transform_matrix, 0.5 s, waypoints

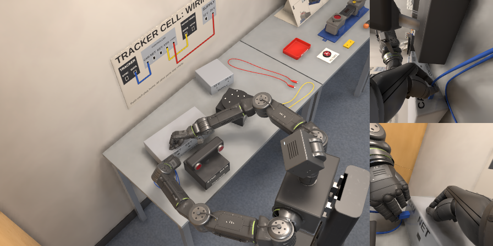R 695 -66 86, 28 55 -79, 84 26 47, 0, tips 16 43 101, 13 48 107, 6 38 52, -8 36 47, -18 35 42. L 667 2 44, 49 -25 -83, 42 91 -3, 0, tips 17 -37 104, 15 -47 106, 6 -38 53, -9 -36 47, -18 -35 43. Base. Camera 12 752 1663, 35 -49 -79, -88 -45 -11
right matrix: -0.464 0.842 0.276 0.695 0.795 0.259 0.549 -0.066 0.390 0.474 -0.789 0.086; gripper: 0.000; thumb: 0.016 0.043 0.101; index: 0.013 0.048 0.107; middle: 0.006 0.038 0.052; ring: -0.008 0.036 0.047; little: -0.018 0.035 0.042
left matrix: -0.764 0.418 0.492 0.667 0.336 0.908 -0.251 0.002 -0.551 -0.026 -0.834 0.044; gripper: 0.000; thumb: 0.017 -0.037 0.104; index: 0.015 -0.047 0.106; middle: 0.006 -0.038 0.053; ring: -0.009 -0.036 0.047; little: -0.018 -0.035 0.043
base: 0.000 0.000 0.000

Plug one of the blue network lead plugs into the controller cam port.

right matrix: -0.461 0.848 0.262 0.696 0.796 0.264 0.546 -0.065 0.393 0.460 -0.796 0.076; thumb: 0.015 0.050 0.098; index: 0.018 0.024 0.096; ring: -0.008 0.035 0.047; little: -0.018 0.034 0.043
left matrix: -0.761 0.411 0.502 0.663 0.327 0.911 -0.250 0.004 -0.560 -0.026 -0.828 0.043; gripper: 0.001; thumb: 0.015 -0.053 0.097; index: 0.017 -0.028 0.097; ring: -0.009 -0.035 0.048
